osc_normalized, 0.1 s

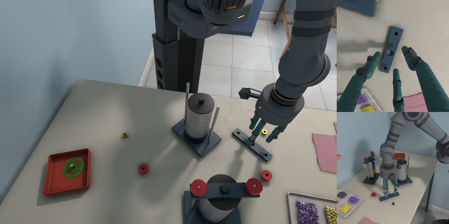R 531 -126 54, -1 0 -100, -93 37 1, 60. Base. Camera 668 -539 657, -50 30 -81, 54 84 -2

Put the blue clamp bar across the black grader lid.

[0.001, 0.001, -0.038, 0.000, 0.000, 0.014, 0.07, 0.000, 0.000, 0.000]
